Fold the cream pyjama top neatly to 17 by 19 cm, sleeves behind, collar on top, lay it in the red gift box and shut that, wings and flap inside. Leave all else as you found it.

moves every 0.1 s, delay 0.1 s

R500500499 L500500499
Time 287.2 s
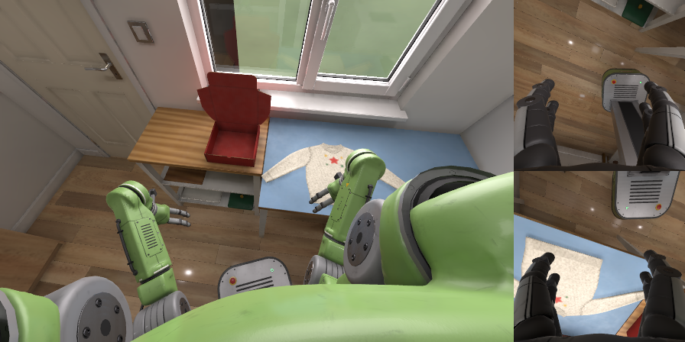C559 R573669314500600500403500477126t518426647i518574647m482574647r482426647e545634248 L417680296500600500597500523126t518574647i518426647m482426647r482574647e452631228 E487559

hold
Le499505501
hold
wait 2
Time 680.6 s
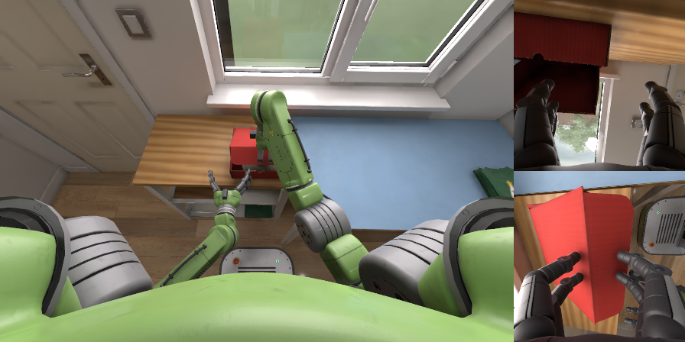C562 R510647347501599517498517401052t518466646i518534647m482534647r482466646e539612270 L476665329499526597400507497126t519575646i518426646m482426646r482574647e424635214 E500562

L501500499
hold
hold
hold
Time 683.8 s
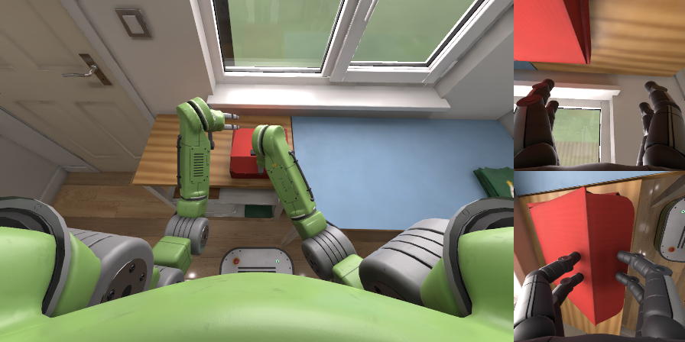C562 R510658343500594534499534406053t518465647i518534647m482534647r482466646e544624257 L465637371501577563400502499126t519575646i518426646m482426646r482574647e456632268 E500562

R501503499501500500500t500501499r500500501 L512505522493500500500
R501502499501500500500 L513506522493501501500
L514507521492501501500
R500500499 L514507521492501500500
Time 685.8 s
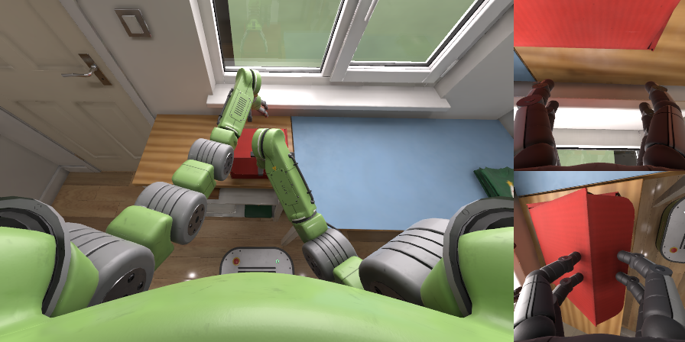C563 R510659342500593536499536407052t518466647i518534647m482534647r482466646e545624255 L495662410500591540400500501126t519575646i518426646m482426646r482574647e472606310 E500562

L502511500
L501510499
L501507499
L501506499
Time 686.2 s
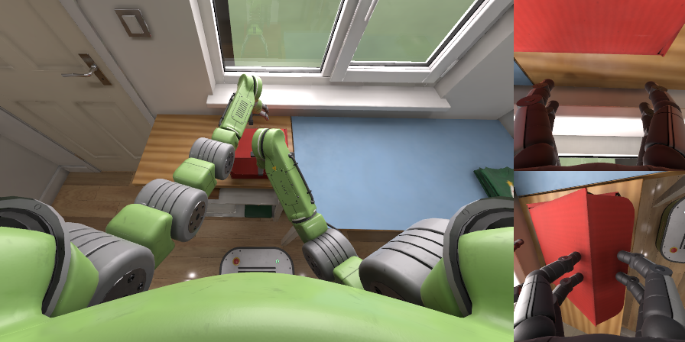C563 R510659342500593536499536407052t518466647i518534647m482534647r482466646e545624255 L496667411501591541400500501126t519575646i518426646m482426646r482574647e473606311 E500562

hold
Rt500500499
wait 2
L499501498
L499503497
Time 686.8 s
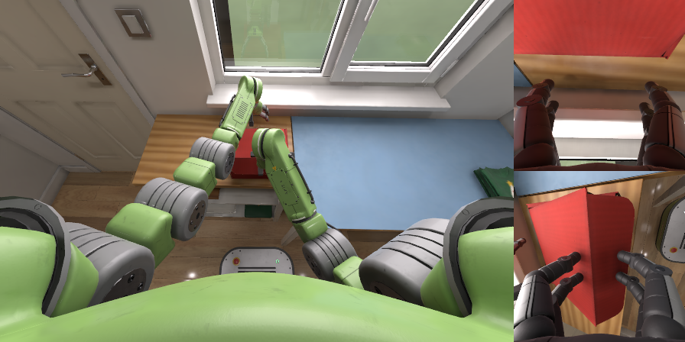C563 R510659342500593536499536407053t518466646i518534647m482534647r482466646e545624255 L496669411501591541400500501126t519575646i518426646m482426646r482574647e473606311 E500562

L500505495
L500506495
L500508495
L500508495500500501500
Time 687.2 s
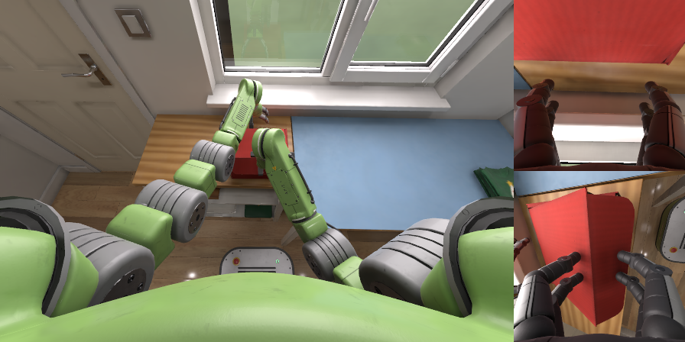C563 R510659342500593536499536407053t518466646i518534647m482534647r482466646e545624255 L496671410501591541400500501126t519575646i518426646m482426646r482574647e473607310 E500562

L500508494
L499508494
L499509495
L500507496
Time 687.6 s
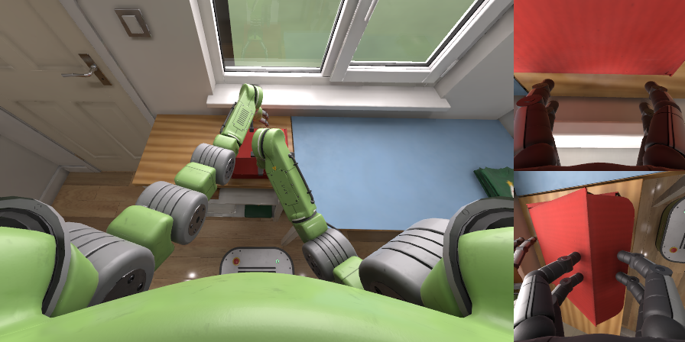C563 R510659342500593536499536407053t518466646i518534647m482534647r482466646e545624255 L496675408500591541400499501126t519575646i518426646m482426646r482574647e473610309 E500562

L500506496
L500504497
hold
hold
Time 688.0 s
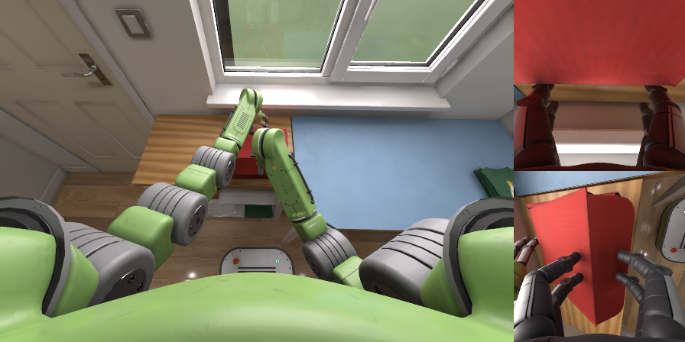C563 R510659342500593536499536407053t518466646i518534647m482534647r482466646e545624255 L496678407500591541400499501126t519575646i518426646m482426646r482574647e473611308 E500562

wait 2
R500500499501500500500
R500500500502500500500
R500501500503500500500
R500502500504500500500
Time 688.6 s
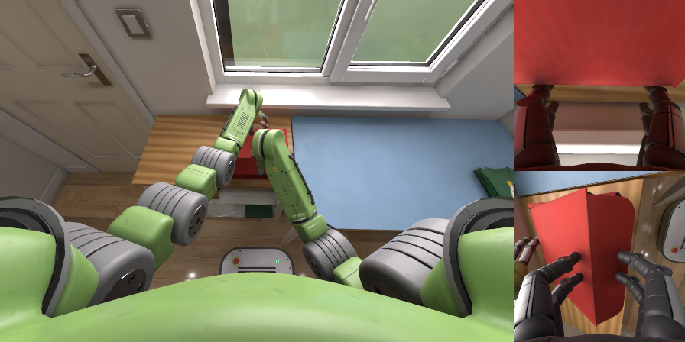C563 R510659342500593537499537407053t518466646i518534647m482534647r482466646e545625254 L496678407500591541400499501126t519575646i518426646m482426646r482574647e473611308 E500562

R499503501504500500500t500500501
R499503502505500500500
R500503502505500500500
R500503502505500500500r500500501
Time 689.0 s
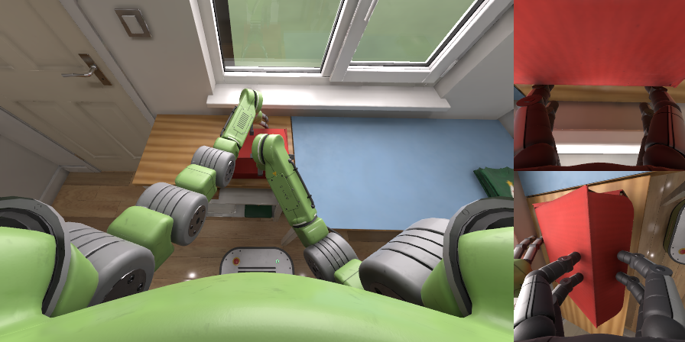C563 R510660343500590543499543410053t518466647i518534647m482534647r482466646e546626252 L496678407500591541400499501126t519575646i518426646m482426646r482574647e473611308 E500562

R500503503504500500500
R500503503503500500500i500499499
R500502504
R500502504502500500500t500501499
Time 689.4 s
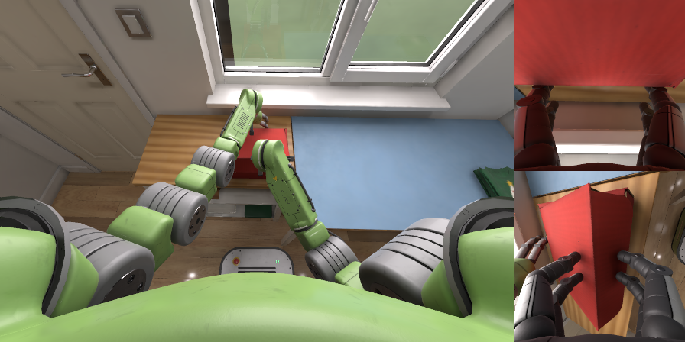C562 R510662345500588548499548412053t518466647i518534647m482534647r482466647e547628251 L496678407500591541400499501126t519575646i518426646m482426646r482574647e473611308 E500562

R500502504
R500502504
R500502505
R500502505499500500500
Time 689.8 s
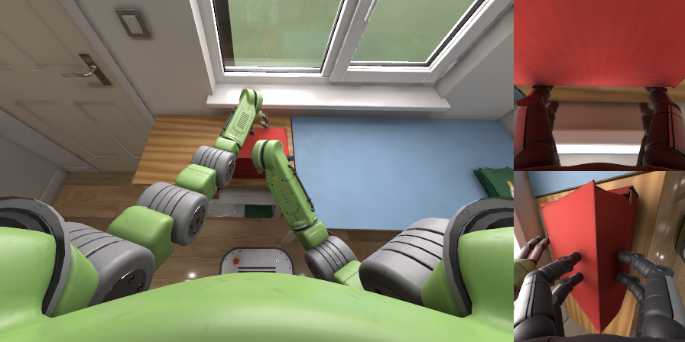C562 R510663347500587549499549413052t518467646i518535646m482535647r482466647e546628251 L496678407500591541400499501126t519575646i518426646m482426646r482574647e473611308 E500562

R500501505m500498500
R500501504499500500500t500499501i500498501
R499501503499500500500
R499501502499500500500 Lt499499501
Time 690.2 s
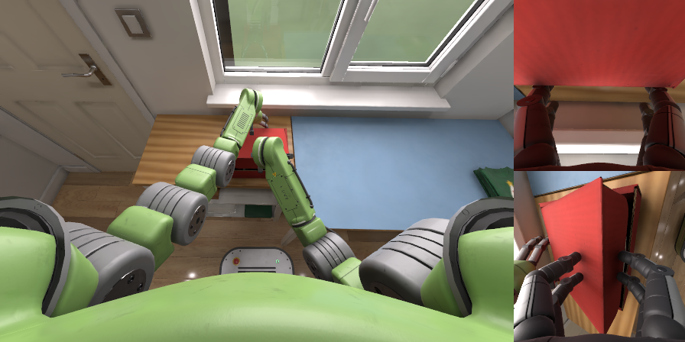C563 R510663349500588547499547412053t518466646i518535646m482535647r482466647e545628253 L496678407500591541400499501126t519575646i518426647m482426646r482574647e473611308 E500562

hold
Ri500497500m500497500
hold
Rr500500499
Rt500501499 Lt501500500
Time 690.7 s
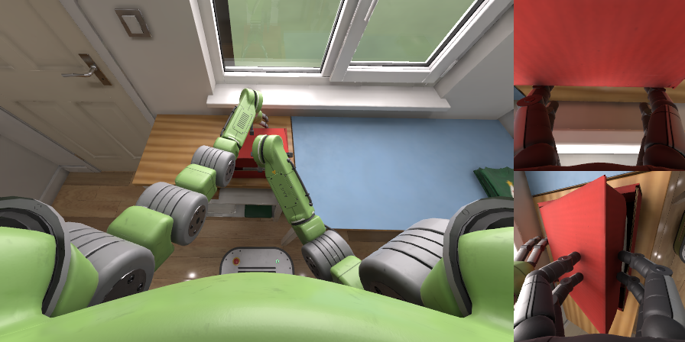C563 R510663349500589546499546411053t518465647i518534647m482535647r482466647e545628255 L496678407500591541400499501126t518574647i518426647m482426646r482574647e473611308 E500562

Rm500497500
R500502499501500499500
R500504498502500499500
R500505497503500500500
R500505497504500500500r500501501 Lt500500499
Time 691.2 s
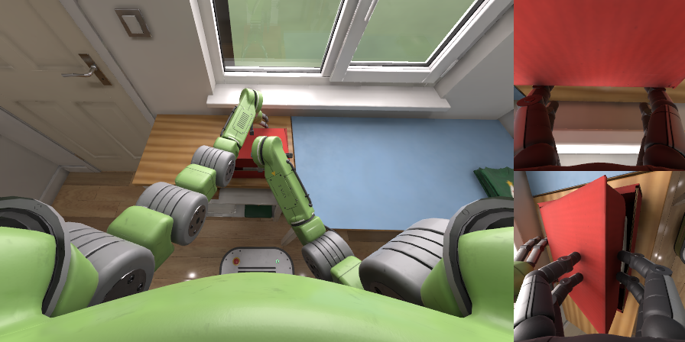C563 R510664349501588547499547412052t518466646i518534647m482534647r482465646e545628254 L496678407500591541400499501126t519574647i518426647m482426646r482574647e473611308 E500562

R500505497504500500500t500501501
R500505497503500500500
R500507497503500500500
R500506498503500500500i500498499
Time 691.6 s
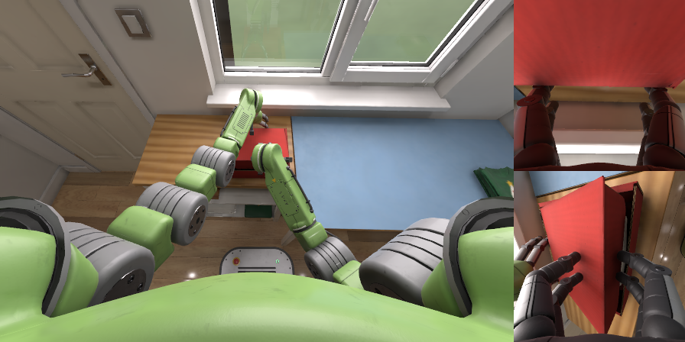C563 R510666348501586552499552414052t518466647i518534647m482534647r482465647e547630250 L496678407500591541400499501126t519574646i518426647m482426646r482574647e473611308 E500562

R500505498503500500500
R500504498503500500500
R500504498i500499500r500502500 Lt500501500
Rt500502499r500503499
